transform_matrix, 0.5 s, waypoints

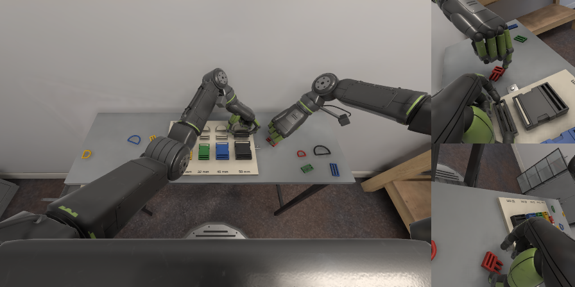R 453 -230 38, 16 13 -98, -64 77 0, 25, tips 15 19 125, 15 75 125, 6 43 74, -10 40 66, -21 39 59. L 475 -102 31, -35 2 -94, 1 100 1, 33, tips 15 -13 110, 16 -79 109, 6 -44 65, -10 -42 57, -22 -41 52. Base. Head 0 57. Camera 93 -3 569, 54 0 -84, 0 -100 0
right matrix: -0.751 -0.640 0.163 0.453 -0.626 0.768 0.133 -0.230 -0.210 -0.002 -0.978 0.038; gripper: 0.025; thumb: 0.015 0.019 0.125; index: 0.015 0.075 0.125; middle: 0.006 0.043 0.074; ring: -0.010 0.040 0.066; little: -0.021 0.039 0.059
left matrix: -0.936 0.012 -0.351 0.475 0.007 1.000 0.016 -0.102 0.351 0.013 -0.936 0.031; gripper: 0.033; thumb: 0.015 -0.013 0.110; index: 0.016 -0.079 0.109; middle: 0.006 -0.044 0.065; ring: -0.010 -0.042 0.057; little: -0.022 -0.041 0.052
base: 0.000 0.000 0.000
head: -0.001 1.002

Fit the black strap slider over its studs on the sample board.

right matrix: -0.751 -0.640 0.163 0.453 -0.626 0.768 0.133 -0.229 -0.211 -0.002 -0.978 0.039; thumb: 0.015 0.018 0.125; index: 0.015 0.074 0.125; middle: 0.007 0.044 0.074; ring: -0.010 0.040 0.065; little: -0.021 0.040 0.060
left matrix: -0.936 0.012 -0.351 0.475 0.007 1.000 0.016 -0.103 0.352 0.013 -0.936 0.023; gripper: 0.018; thumb: 0.015 -0.018 0.110; index: 0.016 -0.074 0.108; ring: -0.010 -0.042 0.058; little: -0.021 -0.041 0.052
